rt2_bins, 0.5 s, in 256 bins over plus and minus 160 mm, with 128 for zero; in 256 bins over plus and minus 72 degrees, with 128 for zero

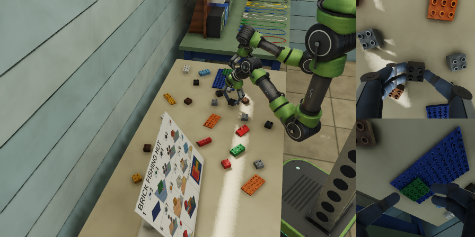R 638 -54 806, 26 19 -95, 2 98 20, 51, tips 0 -35 131, 12 33 132, -12 33 132. L 470 175 786, 0 0 -100, 96 28 0, 26, tips 0 21 144, 12 -22 146, -12 -22 146. Base. Camera -234 1116 1724, 57 -47 -67, -66 -75 -4

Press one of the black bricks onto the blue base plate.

0 96 122 136 173 121 63 152 128 128 128 128 128 128 128 128 128 219 80 134 127 131 145 233 128 128 128 128 128 128 128 128 128 128 128 128
